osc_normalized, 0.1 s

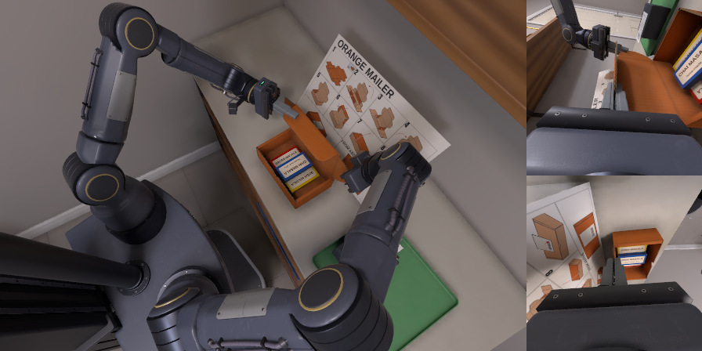R 563 -160 161, 3 40 -92, -99 11 1, 2. L 558 53 196, 24 -97 -2, -5 1 -100, 2. Base. Camera 231 -288 865, 21 35 -91, 78 -62 -6

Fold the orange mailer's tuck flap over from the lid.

[0.000, 0.000, 0.000, 0.000, 0.000, 0.000, 1.00, 0.006, 0.001, -0.017, -0.015, -0.148, 0.000, 1.00, 0.000, 0.000, 0.000]
